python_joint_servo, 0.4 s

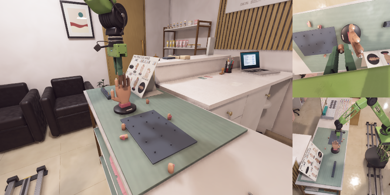R joints -15 36 96 0 48 21, 845 213 228, 0 0 -100, 10 99 0, 17. Torso joints 690. Base. Camera 525 -340 362, 61 70 -37, 74 -67 -3
arm.servo_j([-0.266, 0.625, 1.678, -0.002, 0.843, 0.369])
arm.gripper.move(0.017)
torso.move(0.690)
base.move(0.000, 0.000, 0.000)

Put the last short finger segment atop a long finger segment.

arm.servo_j([-0.319, 0.648, 1.611, 0.003, 0.885, 0.420])
arm.gripper.move(0.000)
